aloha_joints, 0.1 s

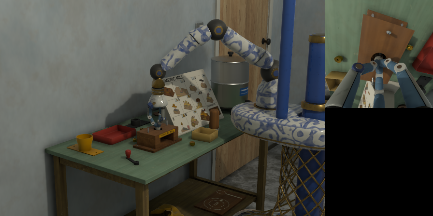R joints -43 48 2 83 -3 49 61, 451 377 97, 1 0 -100, 97 -26 1, 0, tips 0 -3 145, 5 5 145, -5 4 145. Torso joints 527. Base. Camera -837 2074 750, 58 -77 -26, -80 -60 0
[-0.746, 0.841, 0.037, 1.451, -0.048, 0.847, 1.066, 0.00, 0.000, -0.003, 0.145, 0.005, 0.005, 0.145, -0.005, 0.004, 0.145, 0.527, 0.000, 0.000, 0.000]

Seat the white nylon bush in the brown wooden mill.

[-0.727, 0.761, 0.037, 1.477, -0.046, 0.884, 1.046, 0.38, 0.000, 0.029, 0.119, -0.033, -0.019, 0.103, 0.033, -0.020, 0.103, 0.527, 0.000, 0.000, 0.000]
